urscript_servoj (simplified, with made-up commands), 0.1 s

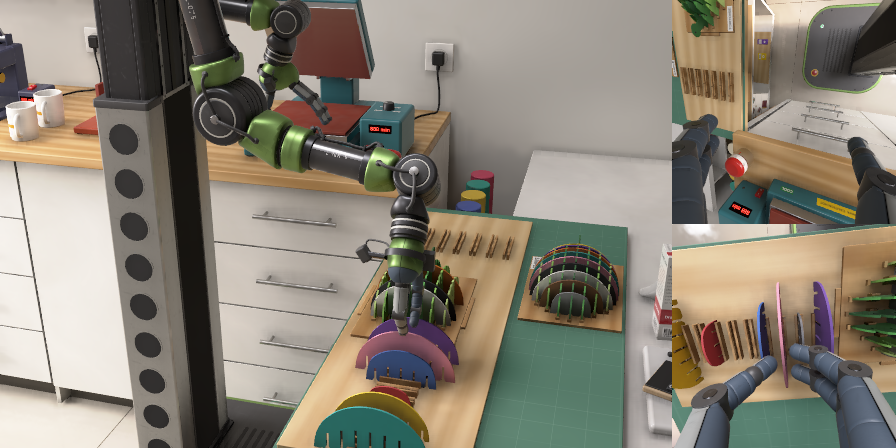R joints 4 6 76 -40 -81 -88, 487 -320 112, 0 0 -100, 0 100 0, 13, tips 0 -16 145, 12 14 146, -12 14 146. L joints 2 -60 143 -1 -105 -2, 110 222 260, 31 0 -95, -95 0 -31, 126, tips 0 75 145, 12 -74 147, -12 -74 147. Torso joints 820. Base. Camera 768 -1591 859, -27 87 -40, 96 29 -2
right: servoj([0.0686, 0.1006, 1.3193, -0.7067, -1.4132, -1.5273])
right: rq_move(230)
right: set_thumb([0.000, -0.016, 0.145])
right: set_index([0.012, 0.014, 0.146])
right: set_middle([-0.012, 0.014, 0.146])
left: servoj([0.0363, -1.0515, 2.4958, -0.0141, -1.8290, -0.0371])
left: rq_move(0)
left: set_thumb([0.000, 0.075, 0.145])
left: set_index([0.012, -0.074, 0.147])
left: set_middle([-0.012, -0.074, 0.147])
set_torso([0.820])
set_base([0.000, 0.000, 0.0000])

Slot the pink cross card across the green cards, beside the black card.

right: servoj([0.0677, 0.1161, 1.2559, -0.7122, -1.3741, -1.4979])
right: rq_move(229)
set_base([0.000, 0.000, -0.0002])
